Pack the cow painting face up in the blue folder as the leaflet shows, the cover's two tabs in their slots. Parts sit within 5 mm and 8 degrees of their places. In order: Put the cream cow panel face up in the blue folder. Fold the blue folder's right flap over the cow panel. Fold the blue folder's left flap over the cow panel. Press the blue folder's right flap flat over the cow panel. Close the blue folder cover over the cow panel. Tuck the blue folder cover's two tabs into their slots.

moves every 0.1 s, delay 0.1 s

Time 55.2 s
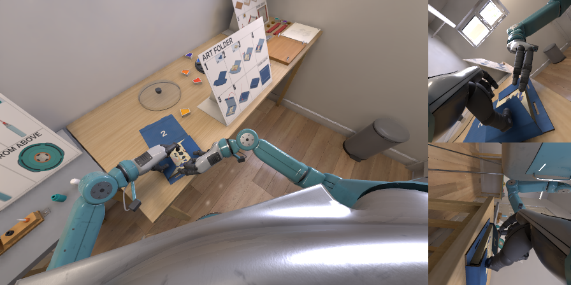C560 R476624303425559531447475419051t511502624i515591625m506544574e582606271 L462621306532587538443550435036t516488613i515418614m506456575e415608207

L501507502
L499506507t500502500
L496505515
Rt531494498 L495504516t499503500
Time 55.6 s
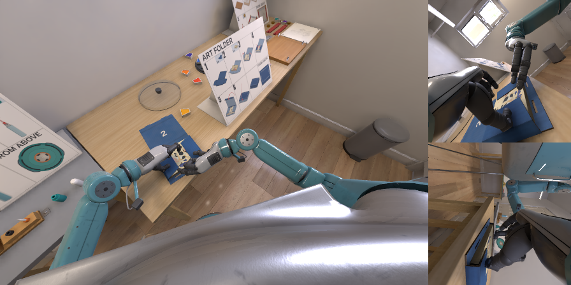C560 R476624304425559531447475419051t511502624i515591625m506544574e582606271 L463623308532587537443550435036t516488613i515418614m506456575e415608208

L496502510
hold
hold
Rt530495498
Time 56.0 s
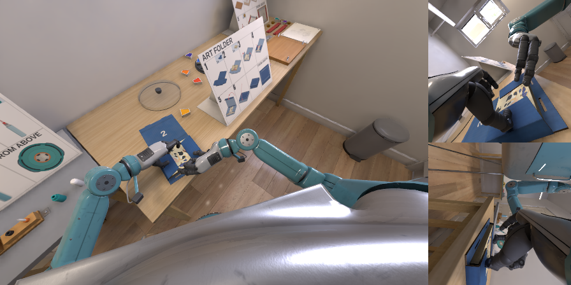C560 R476624303425559531447475419050t511503624i515591625m506544574e582606271 L462624311532587538443550435037t516489613i515418614m506456575e415608211

Lt498502500
L498502501
L497502500t498502501
L496502499t498502501
L496501499
Rt531494498
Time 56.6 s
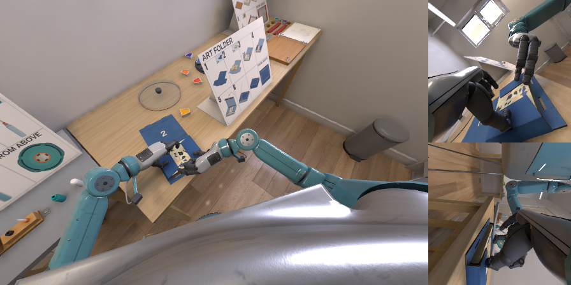C560 R476624304425559531447475419050t511503624i515591625m506544574e582606271 L461624310533587538443550435036t515489614i515418614m506456575e414608211

L498502500
L498502500
hold
Lt500504500
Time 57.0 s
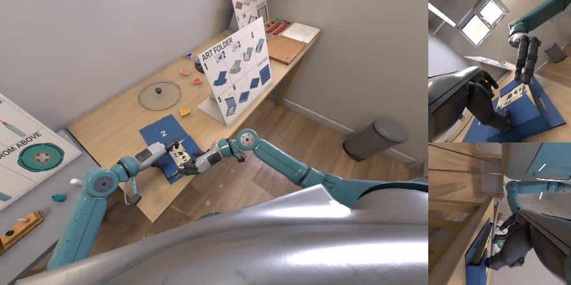C560 R476624303425559531447475419050t511503624i515591625m506544574e582606271 L460623310533587538443550435036t514488614i515418614m506456575e414608210

R499513501496503497500
R496514501498508494500
R494514501500511492500
R494513501501512491500 Lt501504500
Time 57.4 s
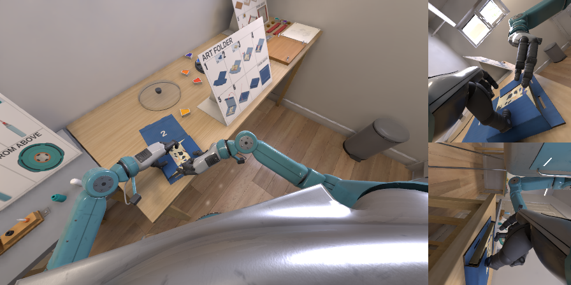C560 R475625304430561538440480422050t512503624i515591625m506544574e582606271 L460623310532587538443550435037t514489613i515418614m506456575e414608210

R494513501502513491500
R494514501502513491500t528494498
R496514501501512491500t527494498
R498515502501511492500t526495498
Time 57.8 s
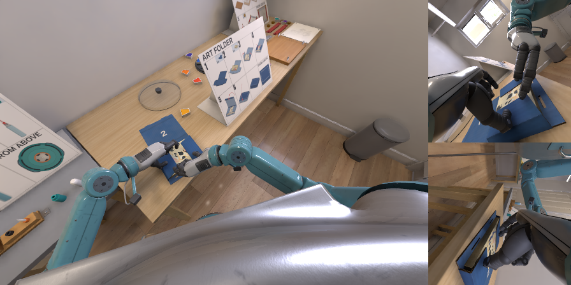C560 R473626305446564555426495433051t514502624i515592625m506544574e577609266 L460623310533587538443550435037t515490613i515418614m506456575e414607210

R499515502500509495500t525495498 L499496501
R502514501 L499487501499500501500t500502500
Rt524497498 L499483501497501503500t500499500
Rt523498498i502500501 L499491501492501507500t500498500
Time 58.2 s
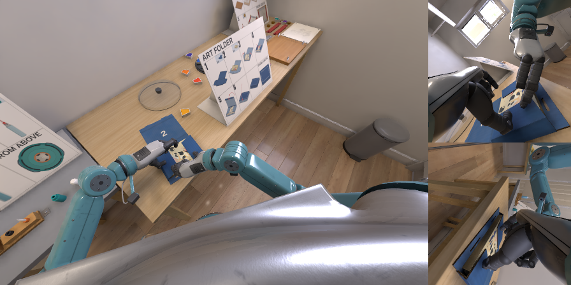C560 R472627305455564562420502440054t515499624i513592625m506544574e572611261 L460620310532588537442548435040t515492613i515418614m506456575e413607211

Rt523499498i503500501 L498498501489502511500t500498500e498500523
Rt522500499 L497501501488502512500t500498500
R503513500t521501499 L497502500488502512500t500499500
Rt521502500i504499501 L497503500487502512500
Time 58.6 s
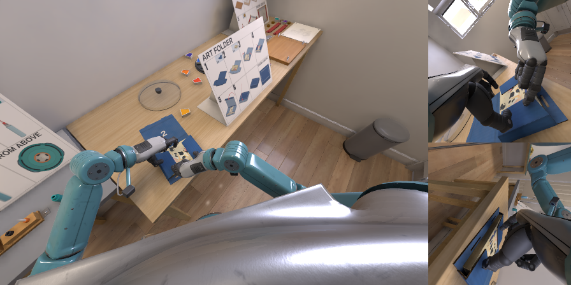C560 R472627305454564561421501439055t515498624i514593625m506544574e573611261 L459619309519596522434529430037t515489613i515418614m506456575e412607219

Rt520502500 L498503500487502512500
Rt520503500 L498503501487502512500
Rt506506501i502496501 L497503501487502512500
Rt502514501i502488501m500500497 L497503501488502512500
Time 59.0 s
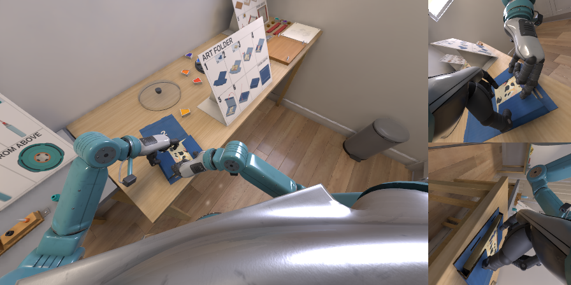C560 R472627305454564561420501440055t515499624i514592626m506544574e573611261 L457621308502600504429504429037t515489613i515418614m506456575e411605232

Rt502523500i502479500 L497503501488502512500
Rt504529499i504473499m500500497 L498503501488502511500
Rt506523499i505475499m500500497 L497506501489502510500
Rt506507500i504486500m500500497 L498511501492501508500
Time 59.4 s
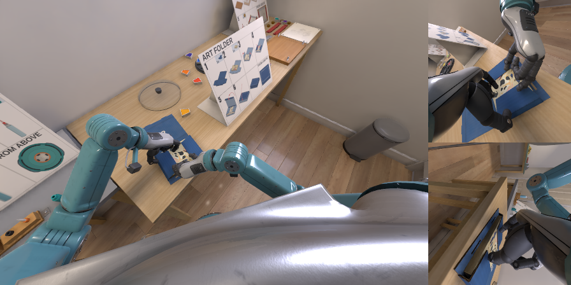C560 R472627305454565560420499440030t511519624i512584626m506544571e573611260 L455622308485598487429480433037t515489613i515418614m506456575e412602244

Rt503493501i503495500m500500497 L499513500495501505500
Rt502487501i503499500m500500497 L500512500
Rt502485501i503501500m500500497 L498509499500500500500
Rt502486500i503502500m500500497 L496506498
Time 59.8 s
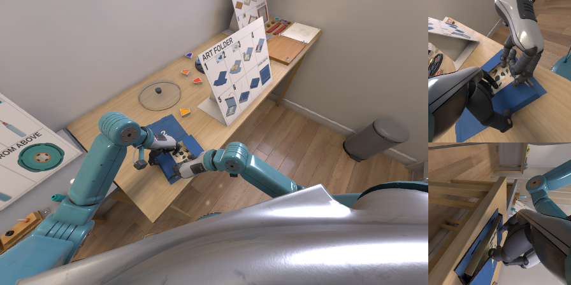C560 R472627305453565560420498440030t513519624i512584625m506544567e573611260 L454626307479596481429472435037t515489613i515418614m506456575e413601247

Rt503488500i503503500m500500499 L494503496
Rt503490500i503503500m500500501 L492503495i500499501
Rt503491500i503503501m500500503 L492503495
Rt503492500i503504501m500500504 L492502495
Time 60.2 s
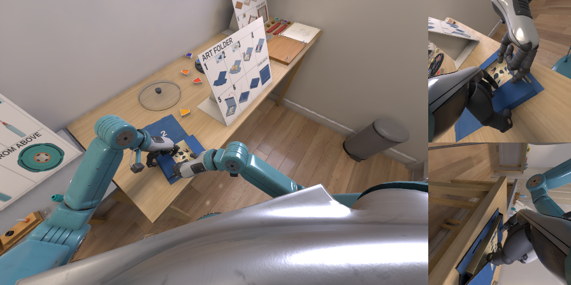C560 R472627305454565560420498440039t512511624i512587625m506544566e573611260 L452627306480596482429473434038t515489613i515416614m506456575e411601244

Rt503492500 L493503495
Rm500500503 Li500503501
Li500506501
Ri503503500m500500502 Li500507501
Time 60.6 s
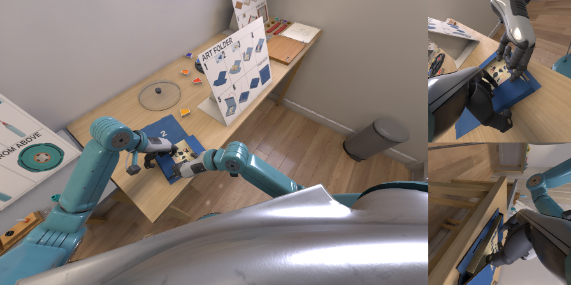C560 R472627305454565560420498440042t512509625i512588625m506544570e573611260 L451626305480596483429474434040t515489613i515412614m506456575e409601243

Rm500500502 Li500508500
Rt503494500 Li500508500
Li501508500
Li501509500
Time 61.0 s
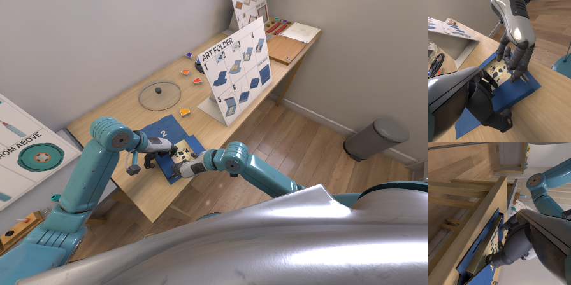C560 R472627305454565560420498441044t512508625i512590625m506544572e573611260 L451626305480596483429474435039t515489613i515414614m506456575e409601243

hold
hold
Li501508500
hold
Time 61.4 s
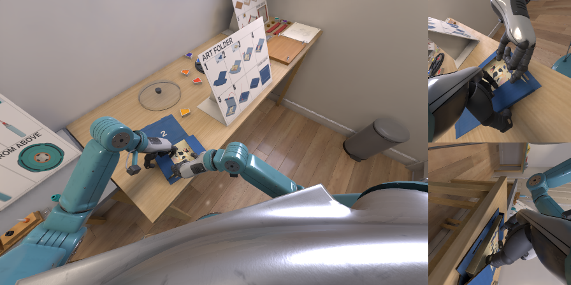C560 R472627305454565560419498441046t512508625i512592625m506544572e573611260 L451627305480596482429473434038t515489613i515417614m506456575e409601243

Rm500500501
hold
hold
L500501500i500506500
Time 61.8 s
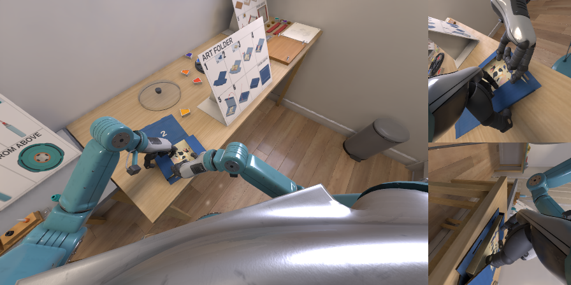C560 R472627305454565560419498441046t511507625i511593625m506544573e573611260 L451627305480596482429473434037t515489613i515418614m506456575e410601243

L504497503
L504494502
L501491497i500502499
L495493490i500496500
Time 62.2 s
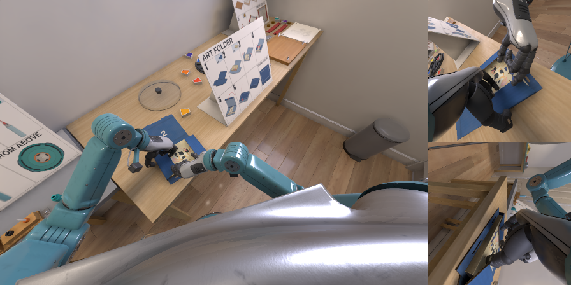C560 R472627305454565560419498441046t511507625i512593625m506544573e573611260 L452625305479596482430472435034t515489613i515423614m506456575e411601245

L490498484i500494500
L490504485
L494510490
L497513495
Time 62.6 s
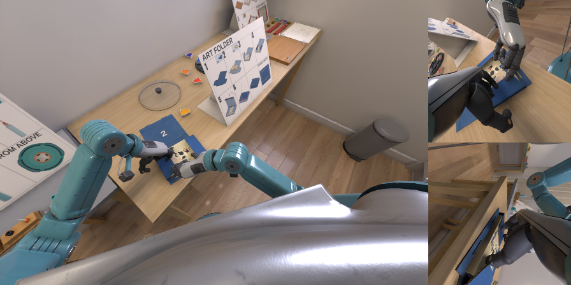C560 R472627305454565560419498441046t511507625i512593625m506544573e573611260 L449624300479596482430472434037t515489613i515418614m506456575e407601240

L499513498
R503506501499497498500 L499512499
R503501499497494500500
R502495497495490503500 Li500496503
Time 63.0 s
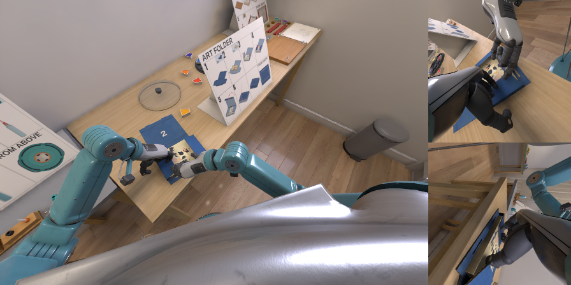C560 R472627305453566559421497439046t511507625i512592625m506544573e573611261 L449627300481597483429475434036t515489613i515420612m506456575e407601237

R501489495494488507500 Li500495504
R503483495492487509500t504495499i501501500m500500501 Li499494504
R506478495491486509500 Li499493505
R510474498491486508500t501498500e512491520 Li499492505
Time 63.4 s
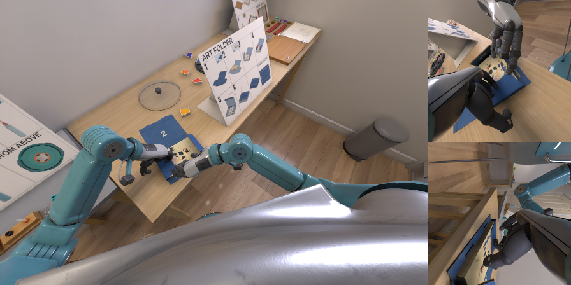C560 R472622301438565543433484428051t515502624i515592625m506544574e578608268 L449627299481597484429475434036t515489613i515421612m506456575e407602237

R515471502490487508500 Li499491505
R522473509492489507500 Li499490504
R529479518495492506500 Li499489504
R530491526497495504500 Li500489504
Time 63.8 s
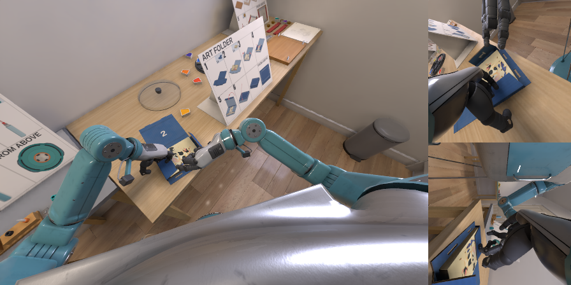C560 R480610302425562524449469420052t516501624i515592625m506544574e584603276 L449626299481597484429475434036t515489613i515421613m506456575e407601237

R527505531 Li500488504
R519520529 Li500487504
R510531524 L498511497i499487504
R502534515 Li499486504
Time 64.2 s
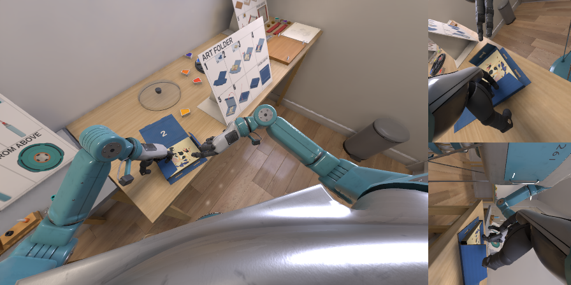C560 R490614313423560520452466419052t516501625i515592625m506544574e588600279 L449626299481597484429476434036t515489613i516420614m506456575e406601237

R498531505 Li499486503
R497522499 Li499485503
hold
Li499484503
